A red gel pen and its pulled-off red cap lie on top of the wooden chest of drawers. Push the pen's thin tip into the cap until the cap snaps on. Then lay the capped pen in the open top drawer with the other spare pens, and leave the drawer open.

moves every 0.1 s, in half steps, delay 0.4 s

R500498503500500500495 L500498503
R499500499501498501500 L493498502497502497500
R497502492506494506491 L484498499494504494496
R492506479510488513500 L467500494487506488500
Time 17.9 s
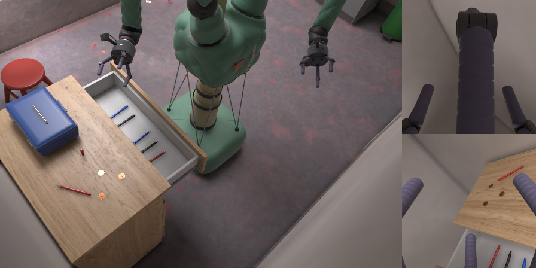C556 R448724455482507402402509518102e473634501 L640721467479507402598508480102e659635557

R487512465517482519492 L447504488481510479500
R483518454523476525500 L429506484474514472500
R483520445526474528495 L418506482468516467495
R480522442529472531500 L410508481467518465500
R480522442529470531495 L408508481465518464500
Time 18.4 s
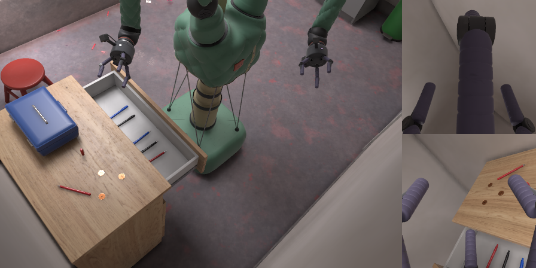C556 R447724454484509402402507516093e473634501 L638721466478505403597505478098e659636556

R479522441530470532500 L409508482465520464500
R479522441530470532496 L410508481467520462496
R479522441530470532500 L410508481468520464500
R480522442530470532495 L410508481467518465500
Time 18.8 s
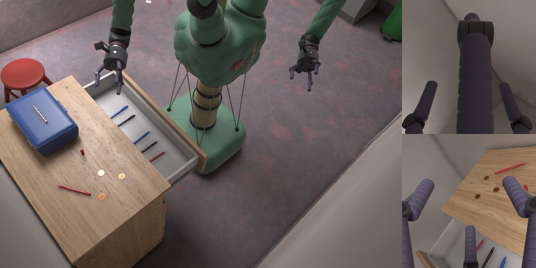C556 R445728446496520402400492503083e473632498 L626723463470495405595486471093e658644548

R479522444530470532500 L409510482467518465500
R478522442530470532495 L409510482465518464496
R478522442529470533500 L409510482465518464500
R478520442529470533496 L409508482465520464500
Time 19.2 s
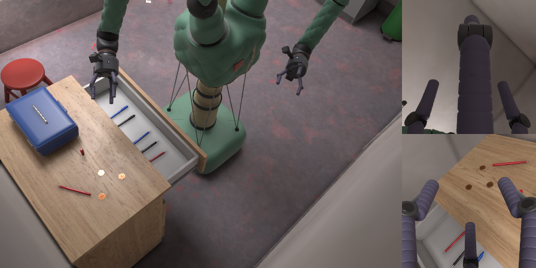C556 R442732436507536407404476484074e474631494 L612724459459486410586462466089e655651538

R478522445529470533500 L409510482468520464500
R476520444530470532495 L411510483468520464495
R476522444530470532500 L411510483467518462500
R476520444530470532496 L411510483465518464500
